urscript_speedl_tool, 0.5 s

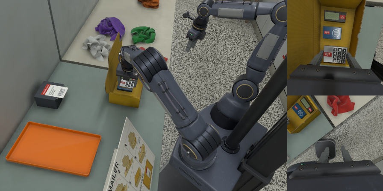R 326 671 994, -5 100 4, 63 0 78, 40. L 8 841 857, 1 99 14, 99 1 -15, 74. Base. Camera 958, 8 73 68, 99 -11 0

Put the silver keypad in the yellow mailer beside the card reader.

speedl(in_tool([0.000, 0.000, 0.000, 0.00, 0.00, 0.00]), a=5) # right
rq_move(162) # right
speedl(in_tool([-0.018, -0.001, 0.115, 0.00, 0.00, 0.00]), a=5) # left
rq_move(125) # left
set_base([0.000, 0.000, 0.000])
